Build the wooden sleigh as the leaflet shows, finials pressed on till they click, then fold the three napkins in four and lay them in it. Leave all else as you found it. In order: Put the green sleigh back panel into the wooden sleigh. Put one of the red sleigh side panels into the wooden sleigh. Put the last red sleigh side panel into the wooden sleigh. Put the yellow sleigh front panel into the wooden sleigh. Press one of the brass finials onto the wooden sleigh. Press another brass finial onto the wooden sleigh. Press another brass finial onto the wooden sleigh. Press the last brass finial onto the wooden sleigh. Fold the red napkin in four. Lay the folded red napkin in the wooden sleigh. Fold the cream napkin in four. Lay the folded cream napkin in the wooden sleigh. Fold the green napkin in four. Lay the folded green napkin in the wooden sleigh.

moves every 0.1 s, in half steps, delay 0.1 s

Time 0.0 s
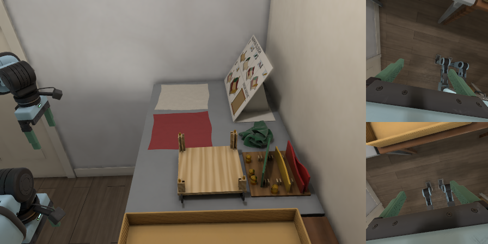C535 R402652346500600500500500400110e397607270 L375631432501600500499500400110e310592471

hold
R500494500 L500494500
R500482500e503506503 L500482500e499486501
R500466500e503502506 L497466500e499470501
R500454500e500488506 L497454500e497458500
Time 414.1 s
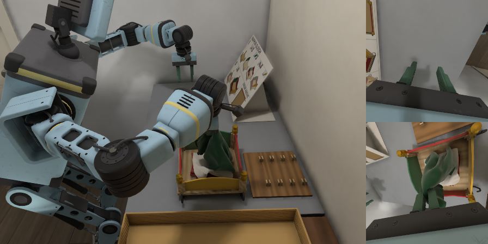C535 R509640438501592540498540408008e458601359 L490651556500600500400500502050e425605597

R502504527506500500500
R502504527508500500500
R500504525508500500500
R500504525507500498500
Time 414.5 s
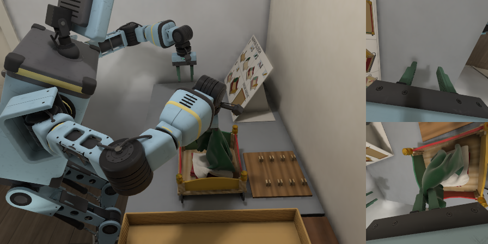C535 R509641444501590545498545410008e460603361 L491651556500600500400500502050e425605597

R500504525507500498500e507496510
R502504527508500500500e506498508
R500504525508500500500
R500506523508500500500
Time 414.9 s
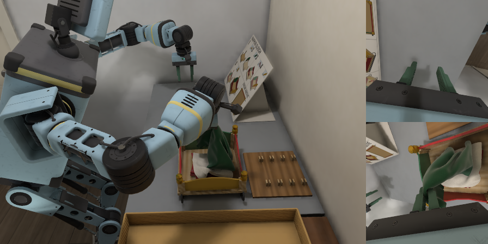C535 R509642450501587549499549413008e461603362 L490651556500600500400500502050e425605596

R500506517
R500502511506500500500
hold
R500500503
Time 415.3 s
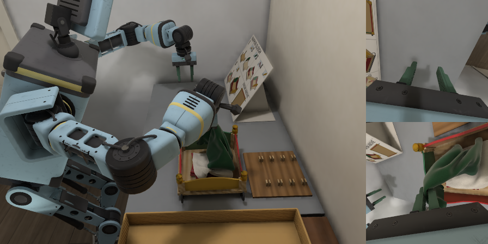C535 R509643453501585553499553415008e461604363 L490651556500600500400500502050e425605596

hold
hold
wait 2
R500494497497500500500
R500488492492500500500
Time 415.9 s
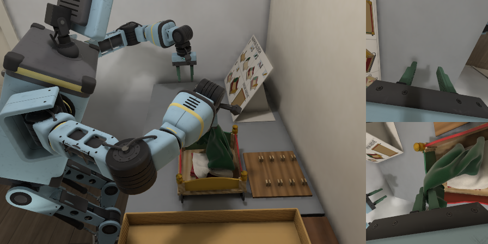C535 R509643453501585553499553415008e461604363 L491651556500600500400500502050e425605596

R500480489489500500500
R500474486486500500500
R500470483483500500500
R500466483482500502500
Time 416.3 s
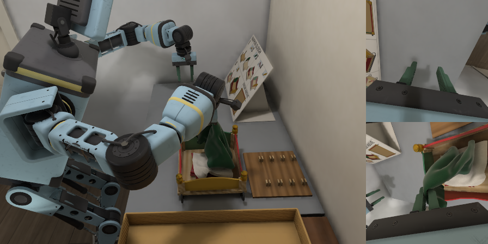C535 R509638450501589545499545411008e462600365 L491651556500600500400500502050e425605596

R498466484482500502500
R498466487482500502500
R500466492482500502500
R500464497483500500500
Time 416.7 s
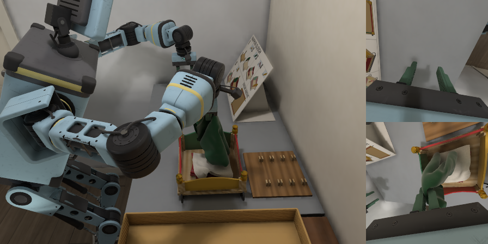C535 R509631447500594533498533406008e464594369 L490651556500600500400500502050e425605596

R499464499483500500500
R500464500483500500500
R500464500483500500500e509464534
R500464500483500500500e506460534
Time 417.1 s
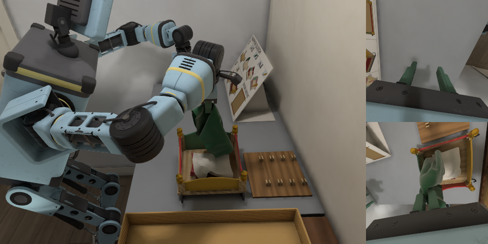C535 R509623447500598521498521402008e466588375 L490651556500600500400500502050e425605596

R501464501483500500500e506468534
R500466503484500499500
R499476501489500500500
R500484500492500500500
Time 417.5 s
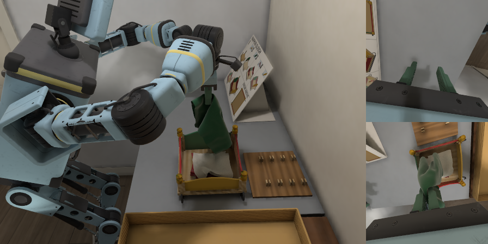C535 R509616447500600509498509400008e467582381 L491651556500600500400500502050e425605596

R500492500
hold
hold
hold
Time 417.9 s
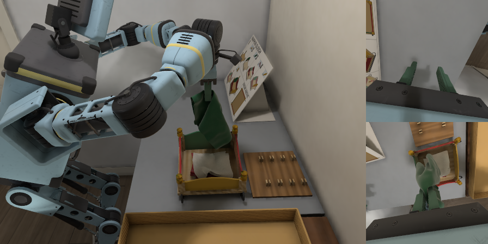C535 R509614447500600506498506400008e467581382 L491651556500600500400500502050e425605596

hold
hold
hold
hold
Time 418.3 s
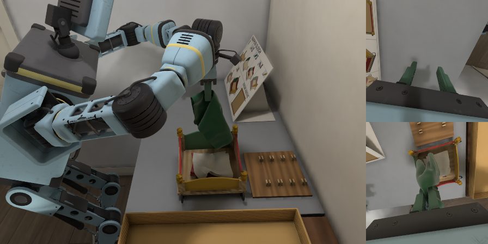C535 R509614447500600506498506400008e467581382 L491651556500600500400500502050e425605597

hold
hold
hold
hold
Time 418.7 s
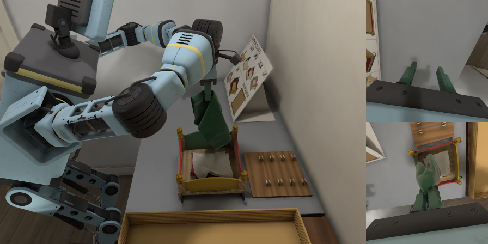C535 R509614447500600506498506400008e467581382 L490651556500600500400500502050e425605597

hold
hold
hold
hold
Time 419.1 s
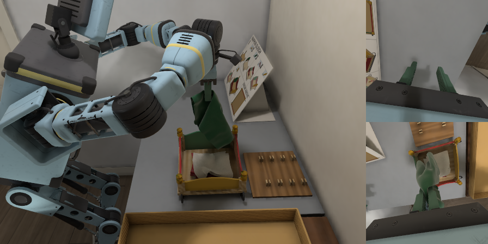C535 R509614447500600507498507400008e467581382 L491651556500600500400500502050e425605597

hold
hold
hold
hold
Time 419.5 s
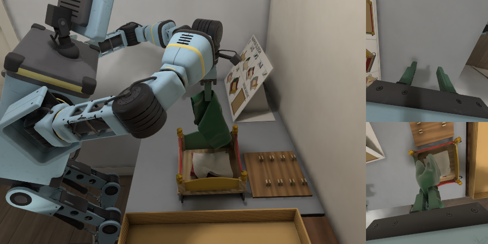C535 R509614447500600507498507400008e467581382 L491651556500600500400500502050e425605597

hold
hold
hold
hold
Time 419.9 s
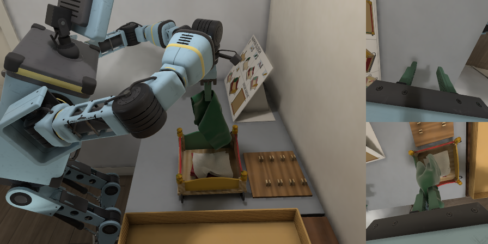C535 R509614447500600507498507400008e467581382 L491651556500600500400500502050e425605597

hold
hold
hold
hold
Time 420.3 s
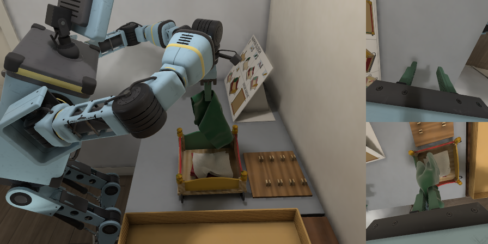C535 R509614447500600506498506400008e467581382 L491651556500600500400500502050e425605597

hold
hold
hold
hold
hold
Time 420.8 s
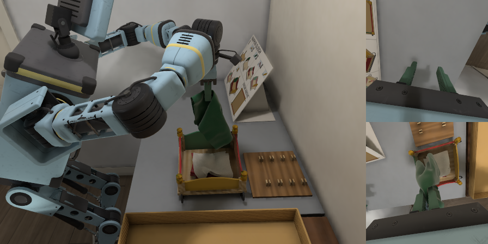C535 R509614447500600506498506400008e467581382 L491651556500600500400500502050e425605597

hold
hold
hold
hold
hold
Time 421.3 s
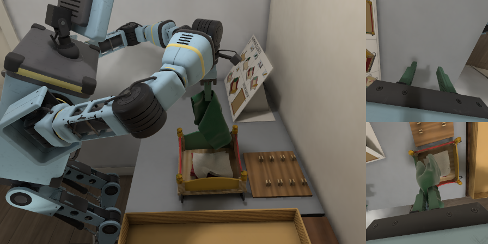C535 R509614447500600506498506400008e467581382 L491651556500600500400500502050e425605597

hold
hold
hold
hold
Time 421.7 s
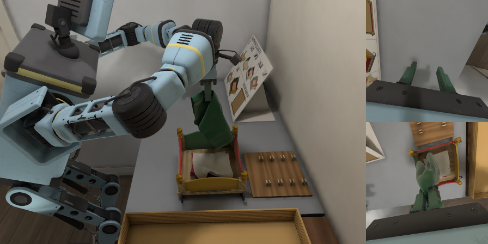C535 R509614447500600506498507400008e467581382 L491651556500600500400500502050e425605597

hold
R502492507499500499500 L501500496497500500500
R499484516497500494500 L503500491493500502500
R498472528494502492500 L504498484486500500500
R496466538494506489500 L505498480482500499500
R495464545494512489500 L507498479480500500500
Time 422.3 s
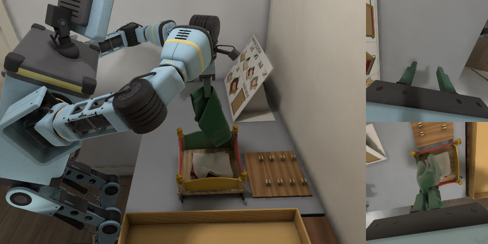C535 R509610451505600504497504400008e467577387 L491651554500600492400500502050e425606597

R494468550496516490500 L507498476479500502497
R494478550498522493500 L508498474477500500500
R491488547501526496500 L510498476477500500500
R492494543503526497500 L508498477477500500500
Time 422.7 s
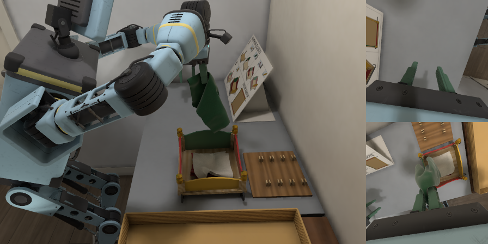C535 R507604462511599500483502401008e468572397 L493651549499597477400500502047e426609596

R491496541504526499500e498484531 L507496476479500499500
R491498538504528499500 L507496476479498499500
R491496538504528499500 L507496476477500500500
R492496540504526499500 L507496476477500500500
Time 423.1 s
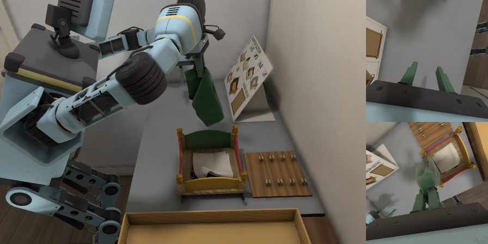C535 R505603470512599500464505407008e468570403 L494650543500592462400500501047e426612596

R491498538504526499500 L508498474479500502500
R492498534504528499500 L507496476479500502500
R492498531503528497500 L507496476477500500500
R490498527503526500500 L507496476477500500500
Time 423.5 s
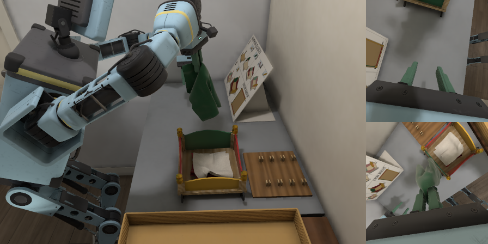C535 R504603478513599500446508416008e467568410 L496649538499585447400500502047e426616595

R490498524503526500500 L504498476477500500497
R492500520504528499500 L504496476477500500500e499514499
R492500517504528499500 L504498476477500500500
R490500516504526499500 L504496476479500499500
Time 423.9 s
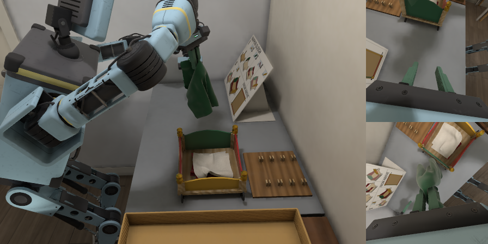C535 R502603483514599500430510430008e467567413 L497648533499575434400500502044e426620595

R489500514503526500500 L503498477479500502500
R490500513504526501500 L504496479477500500500
R490500513504528501500 L504498479477500500500
R492500514503528500500 L504496479477500500500
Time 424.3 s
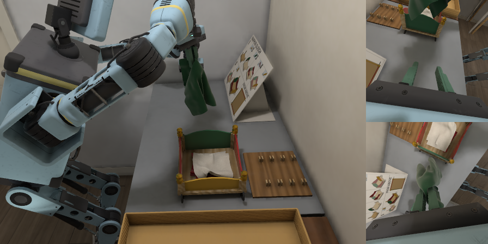C535 R499603486514599500417512445008e466566416 L498648528499563422400500502044e426625594

R492500514503526500500 L504496476477498500500
R490500513504526499500 L503496477477498500500
R490500513504528499500 L503496477479500502497
R489500514504528501500e492488511 L504496479480500500500
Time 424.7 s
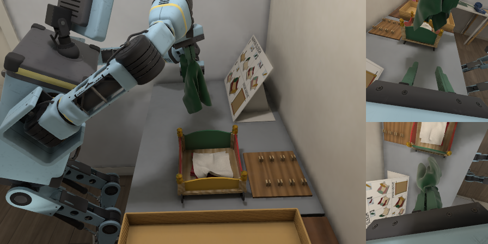C535 R497603489514599500408513463002e465565418 L498647523499549413400500501044e426630592

R490500516504526501500 L504496479479500499500
R492500514504526499500 L504496479477500500500e500520492
R490500513503528500500 L504496479477500500500
R490500513503526500500 L503496480477500500500
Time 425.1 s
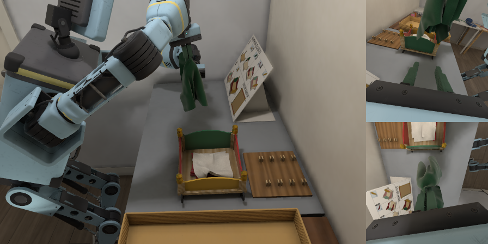C535 R495603492514599500402514483002e464563420 L499646519499535406400500501041e426635590

R492500514503524500500 L501496482480500500500
R493500510503518500500 L503498486486500500500
R496500504503512500500 L503498491489500500500
R499500501503506500500 L501498496
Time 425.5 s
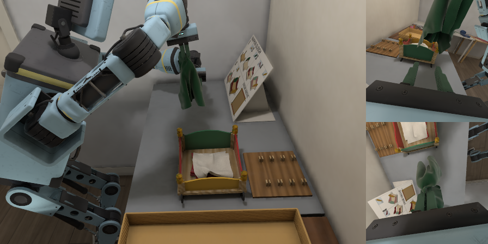C535 R494603495514599500401514499002e463563422 L500646515499523403400500501041e426639587

L500500497
R499500501500502500500
hold
R500500500
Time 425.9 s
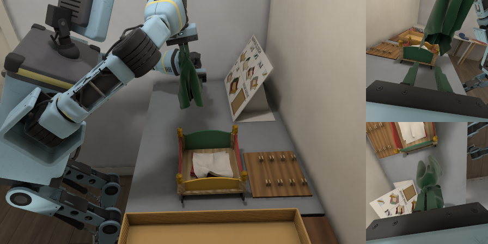C535 R493603495514599500401514502002e463563422 L500646515499521402400500502041e426639587

hold
hold
hold
hold
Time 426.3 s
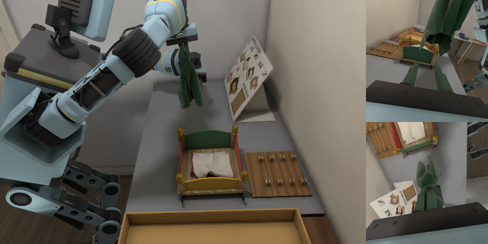C535 R493603495514599500401514502002e463563422 L500646515499521402400500502041e426639587

hold
hold
hold
hold
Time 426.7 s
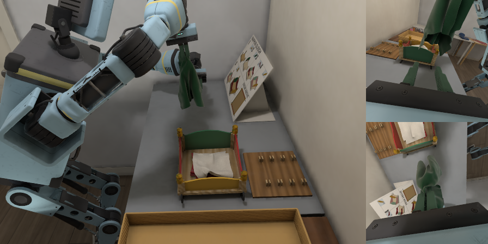C535 R493603495514599500401514502002e463563422 L500646515499521402400500502041e426639587

hold
hold
hold
hold
hold
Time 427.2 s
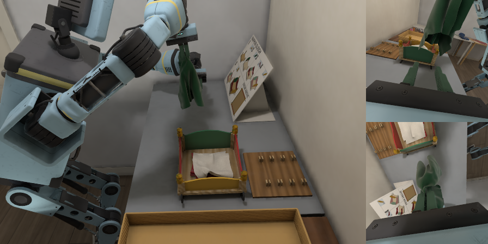C535 R493603495514599500401514502002e463563422 L500646515499521402400500501041e426639587

hold
L494500497497496500500
L489502492494492500500
L481504488493488499500
L479504485489484497500
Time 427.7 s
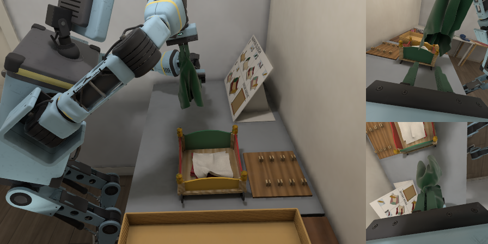C535 R493603495514599500401514502002e463563422 L498646514502519402400500498041e422642589

L473506482486482497500
L471506481486482497500
L470504482486480497500
L470504482486480497500e451526516
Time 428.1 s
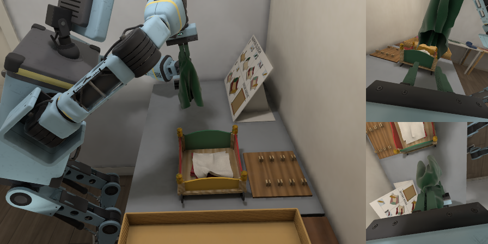C535 R493603495514599500401514502002e463563422 L493647510516509402401502484041e412649593

L473506482486480497500e452526512
L473506482486480497497e455530506
L473504479484480496500e455532501
L477502478484480496500
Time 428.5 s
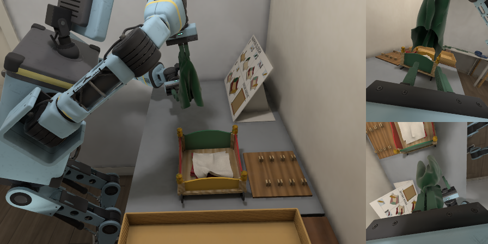C535 R493603495514599500401514502002e463563422 L487648506531499405405501469038e402655595

L484500473486482497500
L490498470487484496500
L494494475490486496500
L498496482493490499500
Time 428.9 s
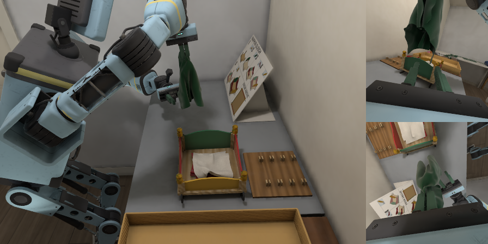C535 R493603495514599500401514502002e463562422 L484648500543488410410500457038e396662592

L500498492
hold
hold
L500500494
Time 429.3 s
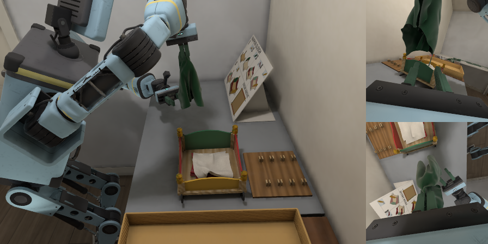C535 R493603495514599500401514502002e463562422 L484648498545486412411500454038e396663591

L501500487
L501498482
L503498477
L505498474
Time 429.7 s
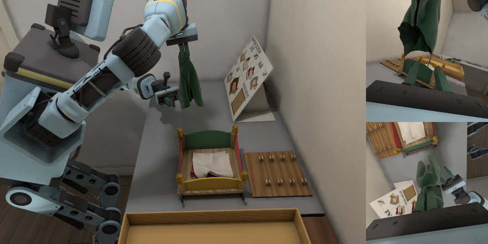C535 R493603495514599500401514502002e463562422 L484647495545486412411500454038e398663590

L508498472
L511496472
L510496473
L511496474
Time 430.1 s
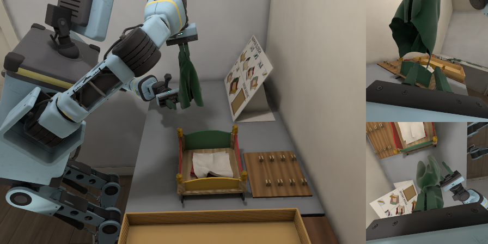C535 R493603495514599500401514502002e463562422 L486647489545486412411500454038e403663587

L511496477e524494493
L508498483e520494494
L506498489e513496496
L503498494e506498497
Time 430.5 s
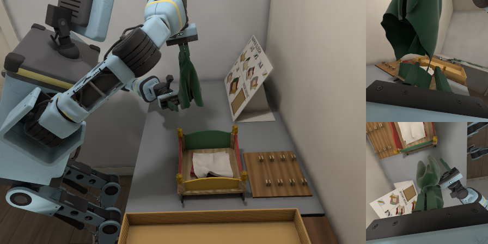C535 R494603495514599500401514502002e463563422 L488646485545486412411500454038e407662585

Le501498499
hold
L500500500500500500488
hold
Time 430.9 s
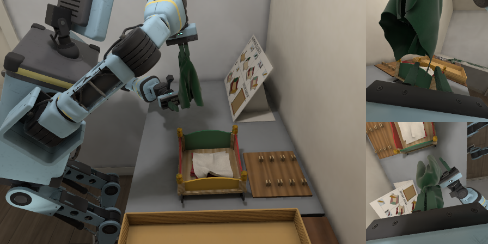C535 R493603495514599500401514502002e463562422 L488646485545486412411500454028e407662585

L500500500
hold
L500500500500500500487
hold
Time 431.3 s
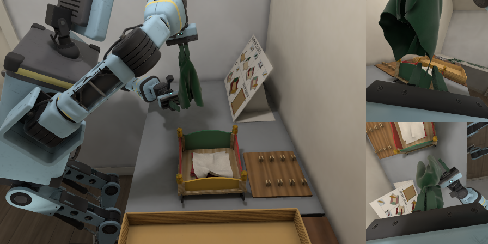C535 R493603495514599500401514502002e463562422 L488646485545486412411500454013e407662585

hold
hold
L500500500500500500487
hold
hold
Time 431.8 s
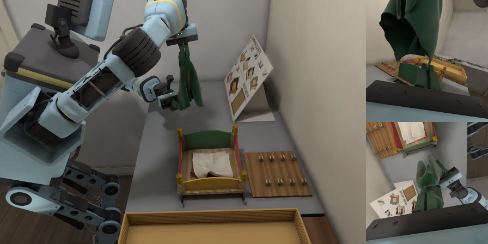C535 R493603495514599500401514502002e463562422 L488646485545486412411500454002e407662585

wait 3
L499498507503502500500
L499494518506504503500
R501500499 L499488530511506506500
R500502497 L498484540516508507500
